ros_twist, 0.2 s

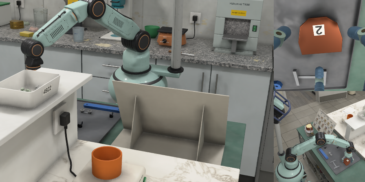R 544 -273 58, 0 0 -100, -58 -81 0, 100, tips 0 -58 146, 50 29 146, -50 29 147. Base. Camera 1974 621 741, -90 -27 -35, -30 95 3

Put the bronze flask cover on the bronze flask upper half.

twist: {linear: {x: 0.002, y: -0.003, z: -0.002}, angular: {x: 0.00, y: 0.00, z: 0.00}}
gripper: {position: 0.100}
thumb: {thumb_x: 0.000, thumb_y: 0.000, thumb_z: 0.000}
index: {index_x: 0.000, index_y: 0.000, index_z: 0.000}
middle: {middle_x: 0.000, middle_y: 0.000, middle_z: 0.000}
cmd_vel: {linear: {x: 0.000, y: 0.000}, angular: {z: 0.00}}
